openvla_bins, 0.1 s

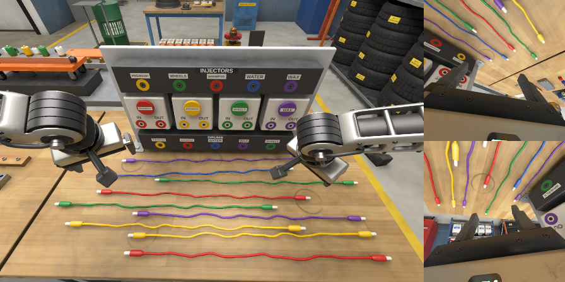R 259 75 482, 41 41 82, -55 -61 58, 73. L -253 41 452, -20 35 92, -89 33 -32, 110. Base. Head 0 46. Camera 553, 0 -70 -72

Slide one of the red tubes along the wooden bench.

129 132 132 129 139 138 79 128 128 128 128 128 128 255 128 128 128 128 128
